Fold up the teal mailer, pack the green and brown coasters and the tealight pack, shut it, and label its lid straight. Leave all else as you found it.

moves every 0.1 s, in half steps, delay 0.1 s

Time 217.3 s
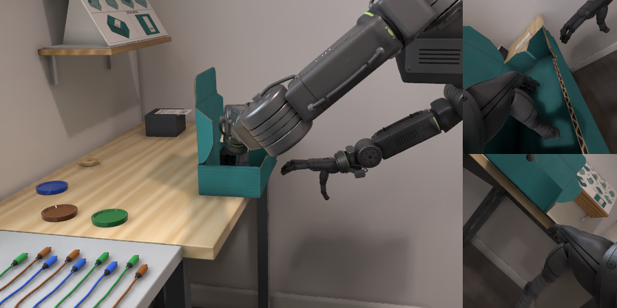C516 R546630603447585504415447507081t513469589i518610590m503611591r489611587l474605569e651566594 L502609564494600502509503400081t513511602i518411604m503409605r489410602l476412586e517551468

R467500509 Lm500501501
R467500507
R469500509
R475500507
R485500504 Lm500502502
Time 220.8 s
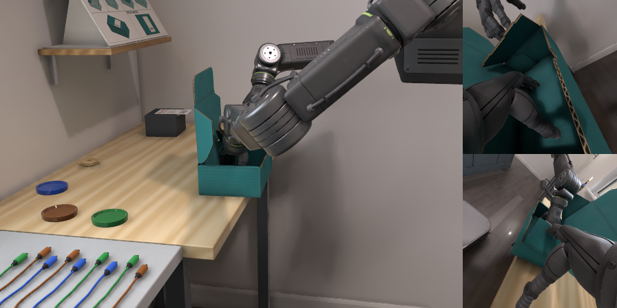C516 R518587603500600500462500407081t513469589i518611589m503610591r489611587l474605569e597537634 L501609564494600502510503401081t514511602i518411604m503409605r489410602l476412586e517552468

Ri499499500
Ri500498502m500500501r500499501
R495500497494500502500t500506505i500493506m500495505r500494505l502496505 Lm503509502
R490502493485500506500t500511509i500488510m500489509r500488509l502491510 Lt496495501
R487504489477500509500t500511508i500488509m500488509r500488509l502491509
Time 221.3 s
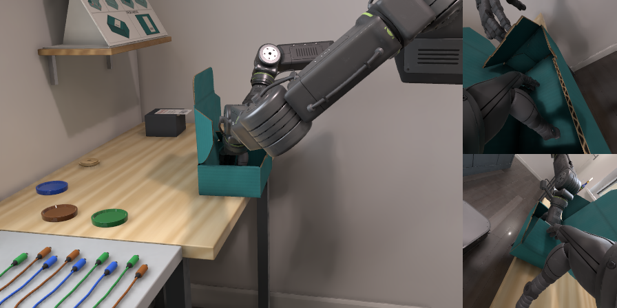C516 R518587602500600500462500407081t513469589i518610589m503609591r489611588l474605570e597538634 L501609564494600502510503401081t513511602i518411604m503409605r489410602l476412586e517552468

R484506488474500512500t500508505i500487508m500488508r500488508l501489509 Lm504510503
R484506488472498512500t500504503i500486508m499488507r500488507l501489508 Lt496494501
R484506488472498512500t500503502i500488506m499488505r500488504l500489508
R484506488472498510500t500504502i500489503m499489502r500488502l500490506 Lm504510502
R484506488474500510500t500506503i500490501m500489501r500489501l500493504
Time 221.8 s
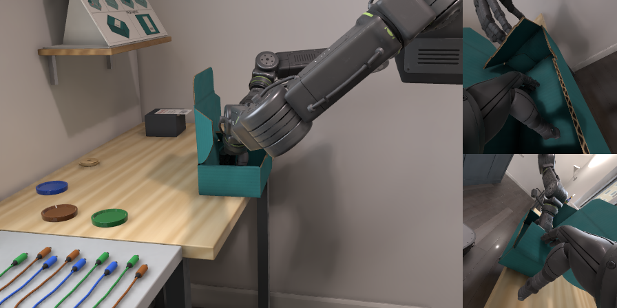C516 R514587599491597479465477409081t513482600i518589604m504590605r489590602l476588585e596542631 L501609564494600502510503401081t513511602i518411604m503409606r489410602l476412586e517552468

R484506488474498510500t500508504i500495500m500490500r500494500l501495503 Lt496495501m504511502
R484506488474498510500t500510503i500495500m500495500r500495500l500498501
R487506489477500509500t500512502i500496500m500496500r500496500l500498501
Rt500512501l500497501
Rt500505501i500497500m500497500r500498500
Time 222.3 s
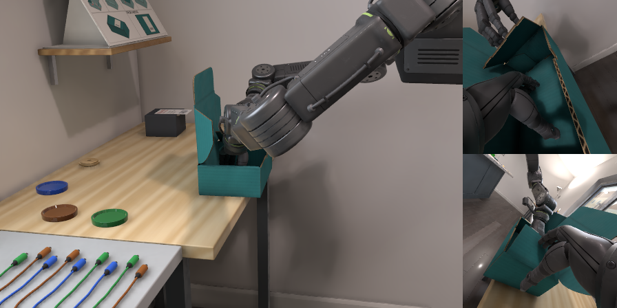C516 R511588596485590459468456416071t513494605i518577605m504577605r489578602l477579590e594547627 L501609564494600503510503401081t513511602i518411604m503410605r489410602l476412586e517552468

Rt500519501i499487500m500493499
R499506496504500499500t502538496i499478499m500489499
R498512492506500498500t503547489i499474496m500488498 Lm504511501
R497518488510500497500t499487498i500510500m500506501
R497520488512500497500i501522501
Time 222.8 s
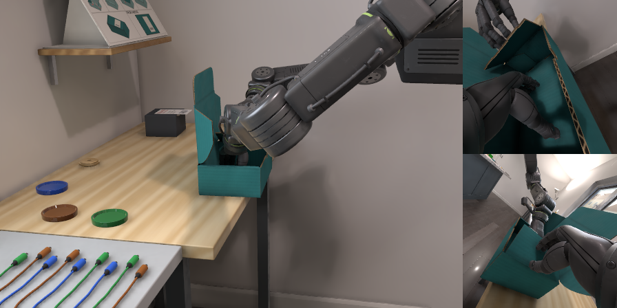C516 R510589595484590458468456416016t514533603i517557604m504566604r490576602l477577591e594548626 L501609564494600502511503401081t513511602i518411604m503410605r489410602l476412586e517552468

R497520488512498497500i501529501 Lt495495501
R498526486511498495500t499477501i501517498
R497518490509498495500t500493500i500504499 Lm503510502
R498510494t500499500i500495501
Ri500492501
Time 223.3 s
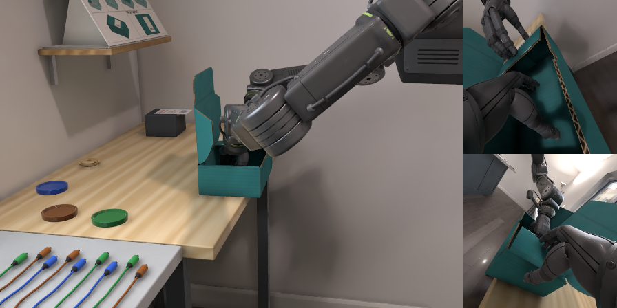C516 R510593593487593465468463413065t512501605i518584604m504575605r490576602l477577591e592548625 L501609565494600502510503401081t512512602i518411604m504411605r489410602l476412586e517552468

Rm500501500 Lm502509503
Ri500497500
Rr500499500l500499501 Lt496495500
R497504497506496498500t500505500i500495500m500495500r500495500l500492501
R494512495512492497500i500495500l500493501 Lt497495500
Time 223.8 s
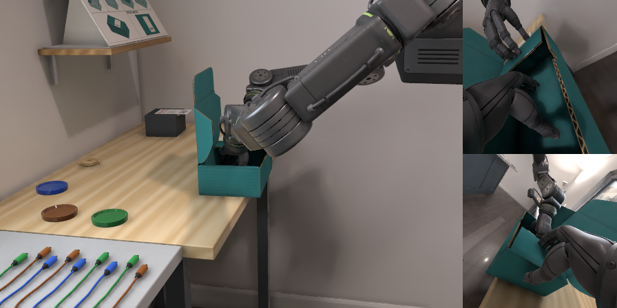C516 R510594593488593466468464412060t512503605i518576605m504576605r490576602l477577591e592548625 L501609564494600503510503401081t512511603i518411604m504411605r489410602l476412586e517552468

R493518496517488495500i500495500m500495500r500495500 Lt496495500
R494520500519486494500t500504500i500495500m500495500r500495500l500497500 Lt496495501
R494518502519484494500t500504500i500495500m500495500r500495500l500496500e467484495 Lt497495501
R495518504517484495500t500504500i500495500m500495500r500495500l500496500e468480499
R497516503515486496500t500504500i500499500m500501500r500495500l500496500e470480498 Lm502509502
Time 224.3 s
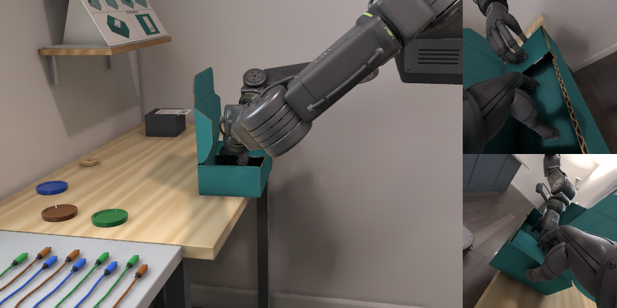C516 R509597593493597476475475406048t512509605i518569605m503570605r490568602l477568592e587547624 L501609564494600503510503401081t512511602i518411604m504411605r489410602l476412586e517552468

R497516503513488496500t500504500i500501500r500495500l500496500e474484497
R497514505514488498500t500504500i500501500r500495500l500496500e476486496
R498514507512488499500t500504500r500501500l500496500e477486498
R498514507512490497500t500504500l500496500e480486497
R500514506510492497500t500504500l500496500e483488499 Lt498495501m501509502
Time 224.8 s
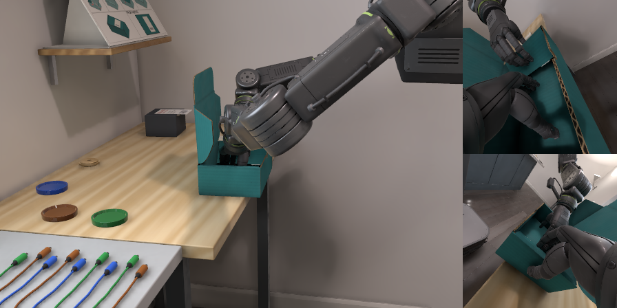C516 R508600594497599486485486402042t512515605i518569605m503571605r490563602l477562592e581543624 L501609564494600503510503401081t512511602i518411604m504410605r489410602l476412586e517551468

R500514506t500504500l500495500e489492499
R502512508t500504500l500495500 Lm501509501
R502512508498498501500t500504500
R502510508496500501500t500504500l501500500
R502506508490500501500t500504500
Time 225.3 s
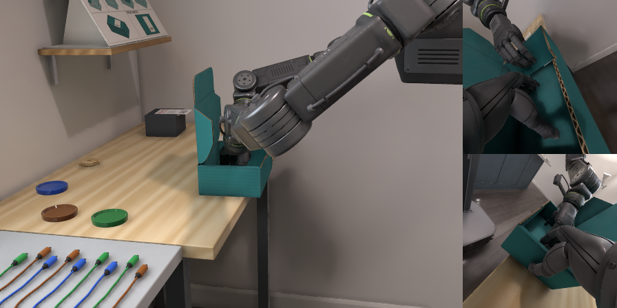C516 R508603595499599490489490401037t513521605i518569605m503571605r490566602l476557592e579541624 L501609564494600502510503401081t512511602i518411604m504410605r489410602l476412586e517552468

R502504508482500503500t500504500e497500497
R502502506476500503500t500503500e493498496 Lt499495501
R500500506474502503500t500503500l500499500 Lm501509502
R500498506472502504500t500504500l500499499e490498493
R502498508473502506500t500500499l500502500
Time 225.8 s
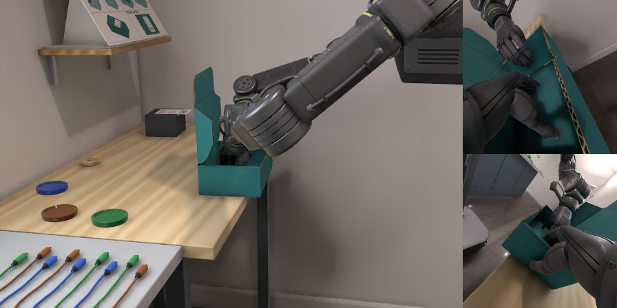C516 R509603596497597476489476403032t513525605i518569605m503571605r490566602l476560592e578542623 L501609564494600502510503401081t512511602i518411604m504410605r489410602l476412586e517552469

R502498508473500506500t502517493i500490499m500495499r500498500l501506500e484500488
R501498504473500506500t504532483i499480496m500490498r500495499e475492486
R499498504478500504500t506539475i499473494m500487498r500493499e472484489 Lm501509503
Ri499477494m500491498r500494499l500500499
R497492497494500502500t506535477i500478493m500492498r500495500
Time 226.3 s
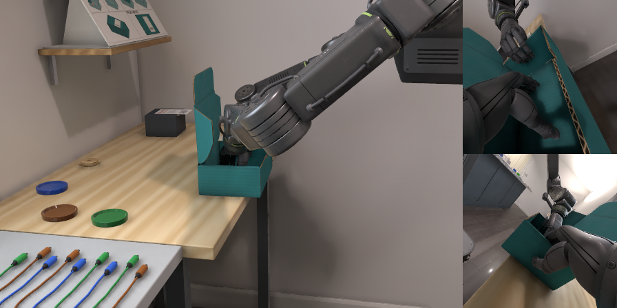C516 R509603598493590457490457410016t513534602i517562605m503563604r489562601l477566592e575541621 L501609564494600502510503401081t512511602i518411604m504411605r489410602l476412586e517551468

Ri500477493l500499500 Lt500495501m501507502
Rt506535477m500491498r501494499l500497500
Rt506535476
Ri498477492r500494499
Rt505535476l500497500 Lm501506502
R498496494508500498500
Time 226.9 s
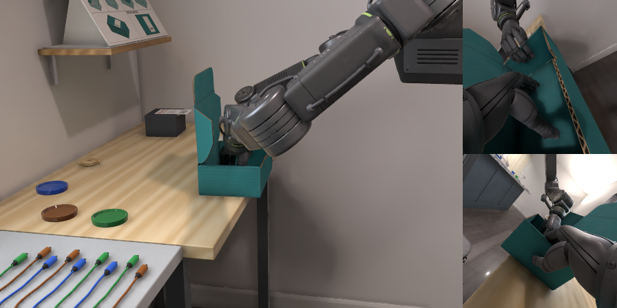C516 R509603598493589456491455411015t514535602i518562605m503562604r490561602l477563592e574540620 L501609564494600503510503401081t512511602i518411604m503411605r489410602l476412586e517552468

R497498490522500496500
R497502488534502494500 Lt501496501
R497506488538502493500r501494498
R496510487540502493500
R496516487541500490500i501478493l500501500e493466510 Lm502506502
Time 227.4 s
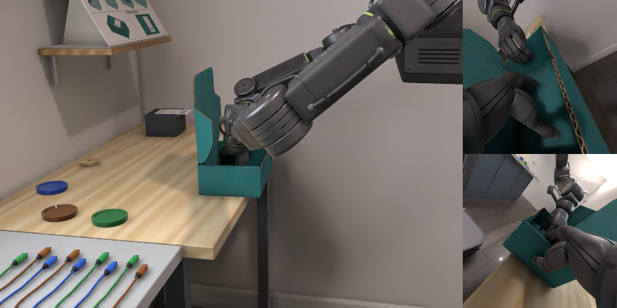C516 R509603597495596472490471405014t513534603i516561604m503561603r489560602l477560592e576536625 L502609564494600503510503401081t512510602i518411604m503411605r489410602l476412586e517552468

R494520487543500490500 Lt502496501
R497524488543500490500t506538473r500496500
R497524490533500493500
R498524492522500496500
Lt503497500m502506501
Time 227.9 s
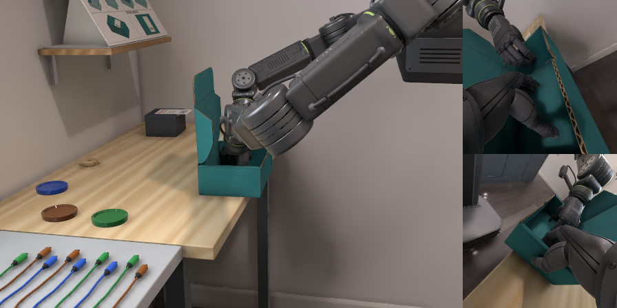C516 R509603597501600502489502401016t514531604i518559603m503560603r490558601l477561592e573528627 L502609564494600502510503401081t512509603i518411604m503410606r489410602l476412586e517551469

Lt503497501
Rt505540472i499481495r500499500l500499500
Lt504496501
hold
Lt504496501
R499524498496500499500
R500520500484500502500 Lt505497501
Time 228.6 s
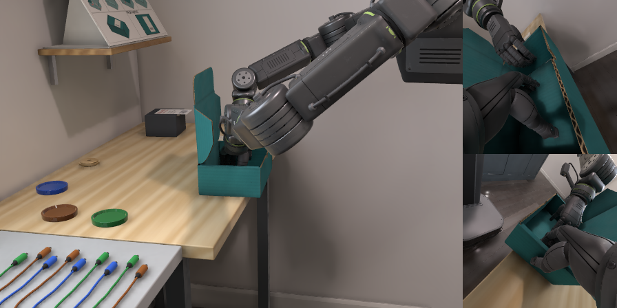C516 R508603596501600503489504401016t514531604i518559603m503560603r490558601l477560592e573528627 L502609564494600502510502400081t512509602i518411604m503410605r489410602l476412586e517551469

R501518502472500504500
R501514504468500505500r500497500l500501500 Lm503507502
R501512502466500506500
R502508501465500508500 Lm502506502
R501508498473500506500t505537474i499478493l500499500
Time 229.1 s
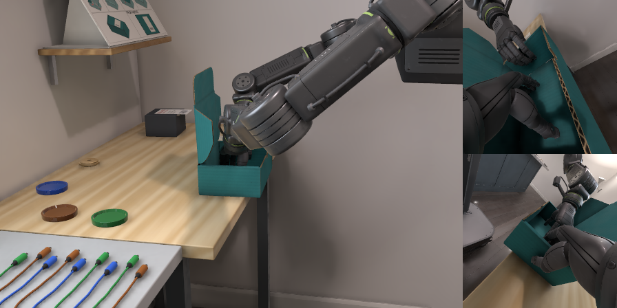C516 R509603597498599483489483402015t514534603i518561605m503561604r489560602l477561592e575533626 L501609564494600502509503400081t513510602i518411604m504411605r489410602l476412586e517551468

R501506496485502504500
Rt505534476i499477493m501491497
R499504490498500501500 Lm501505502
hold
Rr500497499l500501500 Lm500505502
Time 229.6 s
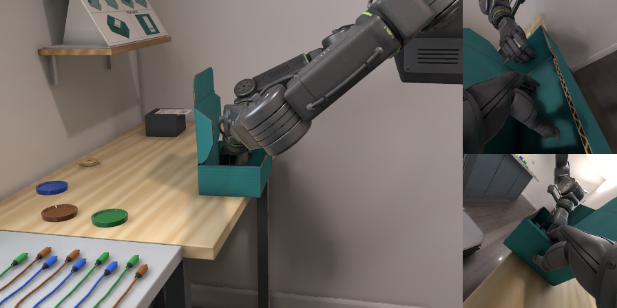C516 R509604598495596471489471405011t514537602i519560605m504560604r489559602l477560592e576536624 L501609564494600502509503400081t513511602i518411604m504411605r489410602l476412586e517551468

hold
hold
hold
R499504490498500501500t505532477i498480493l500499500 Lm500504502
R500502492492500500500
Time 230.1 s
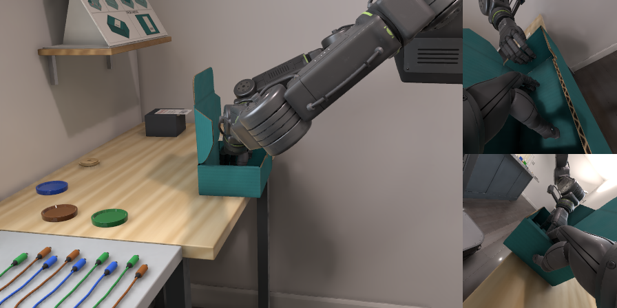C516 R509604598495596471489471405009t514537602i519559605m504559604r489558602l477561592e576536624 L501609564494600502509503400081t513511602i518411604m504411605r489410602l476412586e517551468

R501500496482500503500
R499498498476500505500
R499496498476500505500t505533477i499481493m500494498r501495499l500497500
R499496496483500505500 Lm500503502
Rm500496499r500496499
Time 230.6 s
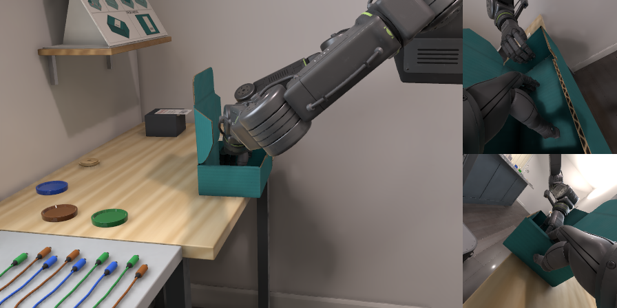C516 R509604598494592462490462408004t514538601i517555604m504555603r489556601l477561592e575539622 L501609564494600503509503400081t513510603i518411604m504411605r489410602l476412586e517551468

R499496496492500502500t506535476i500482494
Lm500503501
Lt503497501
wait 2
R501500496499504513500e520496517
R502502493507506523500
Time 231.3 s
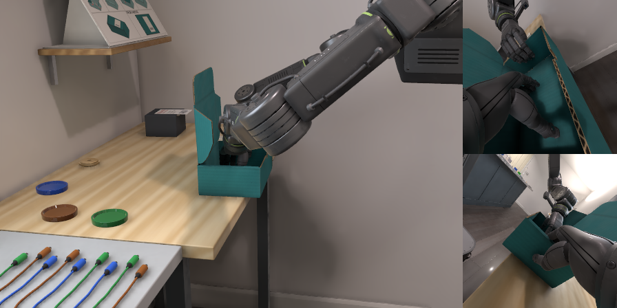C516 R509604598493591460491459409005t514538602i517555603m504555603r489554601l477560592e574540621 L501609564494600502509503400081t513510603i518411604m503411605r489410602l476412586e517551468

R504504491513508532500 Lm500502501
R505506488516508533500
R506510486516508535500
R506512486516508535500t503533476m500495497r501496499l500497500 Lm500501502
R504514484516508535500
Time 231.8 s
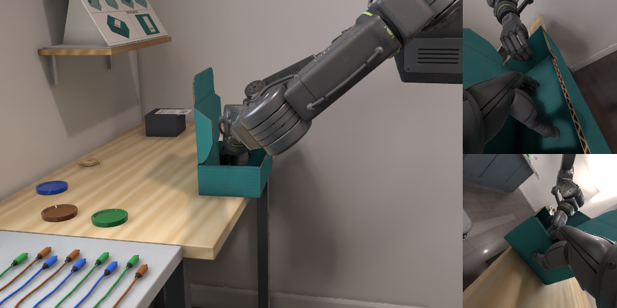C516 R509604598473592473493470405004t516539602i516555604m504556604r489556601l477559592e585537630 L501609564494600502509503400081t513511603i518411604m503412605r489410602l476412586e517551468

R504518484515506531500t505534474m500495498 Lm501500502
R502522485510504520500
R500526485t505534474i501482493r500496499l501499500
R500530485 Lm501499501
R500536485
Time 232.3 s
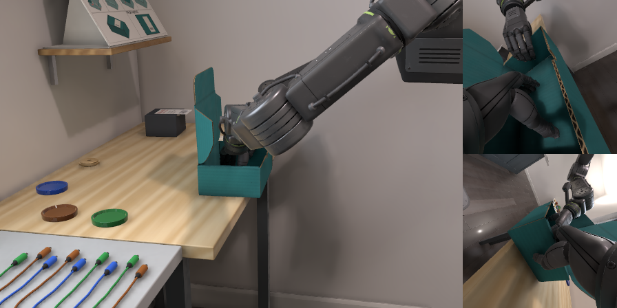C516 R509604598456589485492479403003t515540602i516555604m504556603r490556602l476558592e593537633 L502609564494600503509503400081t512510603i518411604m503411606r489410602l476412586e517551468

R500540485
R496502499500500500500 L496502499500500500500t505497500
hold
Lm502499500
Lt502497501
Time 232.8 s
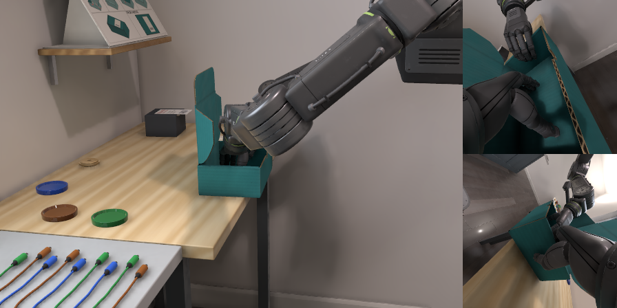C516 R509604598457589485491479403003t514540601i517556604m504556604r489557602l477559592e593537633 L501609564494600503509503400081t514509603i518411604m504411606r489410602l476412586e517551468

Rt505533475m500493497l500497499 Lm500499499
Rt505532476m500494497 Lt500497501
R500506494t503526483i499485495m500496498r500496499 Lt500497501m499500500
R500512494t502520488i500489497m500498499r500497499l500498500 Lm499500500
R500518492497498503500t501516492i500492498m500499500 Lt499498500
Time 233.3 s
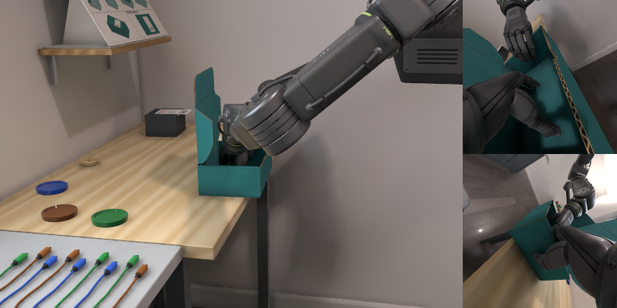C516 R509604598456589485491480402004t514540601i517556604m504557604r489557602l477559592e593537633 L501609564494600502509503400081t515509603i518411604m504410606r489410602l476412586e517551468

R499522490t501513494i500494499m499500500r500498499l500499500 Lt499498500
R499526490t501511495i500495499m500501500 Lt499498500
R499532488499498502500t501510496i500496499 Lt499497501
R497536488499496502500t501509497i501496500 Lt499497501
R497536488497496503500i501497500m500501501l501499500 Lt498497501
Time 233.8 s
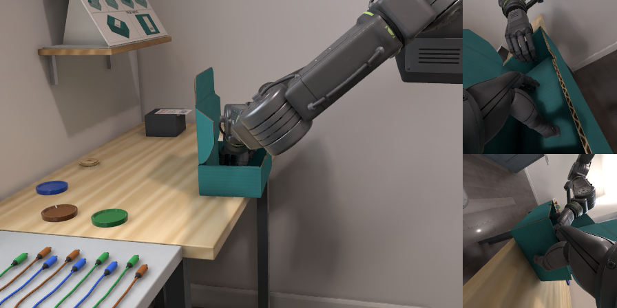C516 R509606598455588484492479403007t512537602i517556604m504558604r489556602l476559592e593538632 L501609564494600502509503400081t515509603i518411604m504410606r489410602l476412586e517551468

R497532490t503511496
Ri500498500 Lt497498500
Rt504511496i500499500 Lt497498500
Lt497498500
Rm500501500
R499524496 Lt496497500
hold
Rt504510497 L498504501
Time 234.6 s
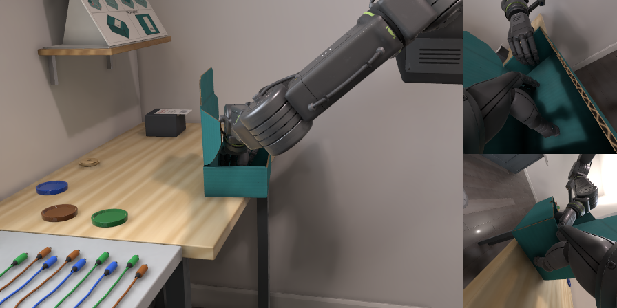C516 R508607597456588483492478403010t510535603i518555604m504560605r489556602l477558592e592540631 L501609564494600502510503400081t513507603i518411604m504410606r489410602l476412586e517551468

R499526496t502504499 L498510501
R499530496t500499500i500501500r500501500 L498520501
Rm500501500l500501500 L498522501
Rt500499500i500502500m500502500r500503500l500503500 L498522499
Rt501499500i500503500m500503500r500503500l500504500 Lt499497501
Rm500501500r500501500l500502500
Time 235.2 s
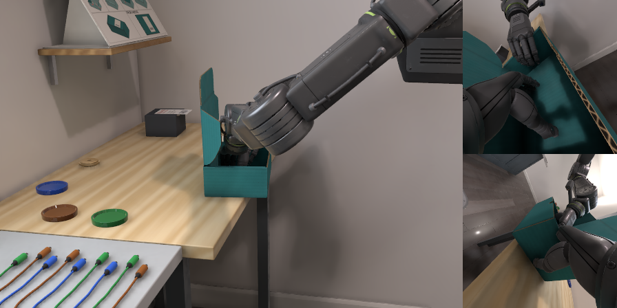C516 R508608596456588482493477403014t509532604i518557604m504561605r489557602l477559592e591541630 L502609564494600502510502400081t512508602i518411604m503411605r489410602l476412586e517551469

Rt501500499m500499500r500499500l500499500
Ri500501500m500497500 Lt500497501
Rm500496500
Rm500496500
Rt501501500
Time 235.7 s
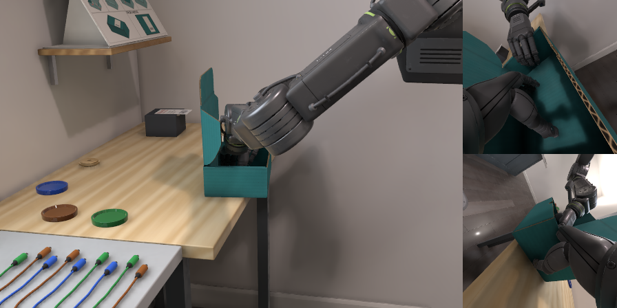C516 R508608596457588482493476403016t509531603i518560604m504559605r489557602l477560592e591541630 L502609564493600502510502400081t512509603i518411604m503411605r489410602l476412586e517551469

Rt504495501i500503501m500500501r500500501l500499500 Lt501498500
R498522501m500496501r500496501l500495500 L497516497
R498516501t502495501 L497508497m500498500
R498508501t500497501m500494500r500494500l500495500 L498502499t501497501
R500502500m500494500r500494500 L498494499
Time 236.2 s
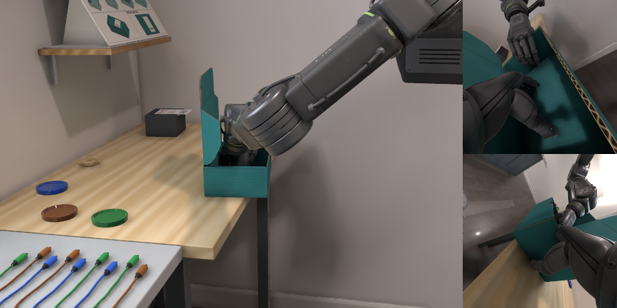C516 R508608596457588482493476403020t513526604i518562605m504554606r489554603l477556592e591541630 L501609564494600502509502400081t512508603i518411604m504410605r489410602l476412586e517551469

R500500500m500494499r500498500l501500500 L498490499
Rt500499500m500494499r500500499l500501500 Lm500501500
Rt501508498i500496500m500497499r500499499l500499500 Lt500503500
R501502498t502520493i500489498m500495497r501497499 Lt500505500
R493502496501504502500t504530486i499484495m500492495r501496499e491498496 L493500496499500498500
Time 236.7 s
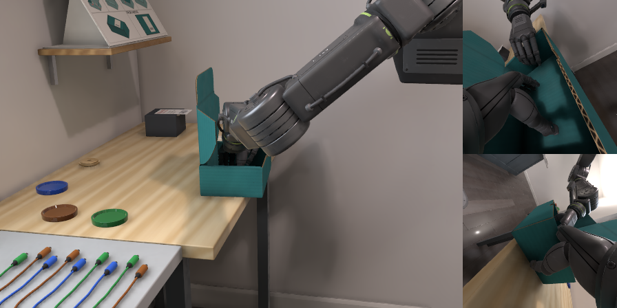C516 R508607596455588482494477403014t513528604i518561605m504549606r489551602l477555592e593540631 L501608564494600502509503400081t513507603i518411604m503410605r489410602l476412586e517551468

R481502493501510502500t503526487i499487496m500492495r501496499l500498500 L475500493499498498500t500502500
R470502490501516502500t503525487i500494498m500488494r500495498 L462500492498500499500
R465500487501518502500i500497500r500494498 L456500492499502498500
R465500487501518502500t503525487m501487494l500498499 L455500494500506500500
R465500487501518502500 L455500494500508500500
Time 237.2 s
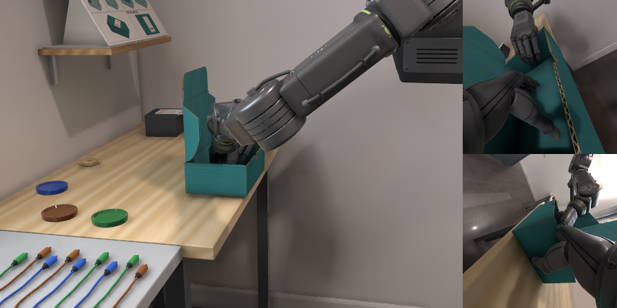C516 R503607595454588487485478404005t513533603i517551603m502549605r489550602l477553592e590540630 L494608563495600501509502400081t513511603i518411604m503410605r489410602l476412586e515549469

R465500487499518502500 L455500494500510500500
R465500487499518502500 L455498494500508500500
R465500487499518502500 L455500496500508500500
R465500487501518502500 L455500496501508502500
R465500487501518502500 L455500494501510502500
